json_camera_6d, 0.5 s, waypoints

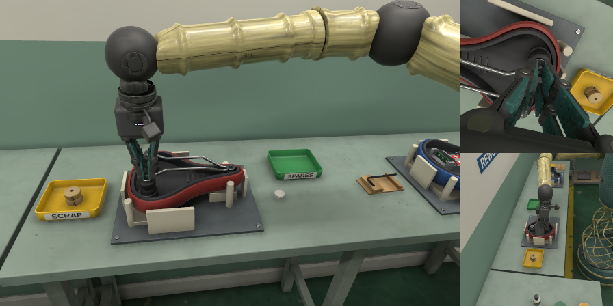R -172 26 638, -7 80 60, -98 6 -20, 9. Camera 511, 5 -83 -56
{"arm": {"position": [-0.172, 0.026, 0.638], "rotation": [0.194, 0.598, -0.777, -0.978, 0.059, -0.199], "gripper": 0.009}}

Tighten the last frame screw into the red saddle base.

{"arm": {"position": [-0.159, 0.029, 0.635], "rotation": [-0.727, 0.397, -0.560, -0.686, -0.432, 0.585], "gripper": 0.000}}
